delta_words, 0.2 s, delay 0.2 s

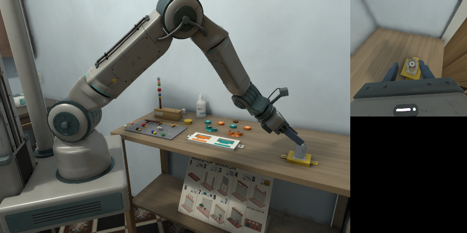R 390 349 719, 76 64 -13, -16 0 -99, 56. Base. Camera 432, -2 34 94, 100 5 0

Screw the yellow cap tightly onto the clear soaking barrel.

R left 63 up 11 away 69 tipaway 0 B500500500
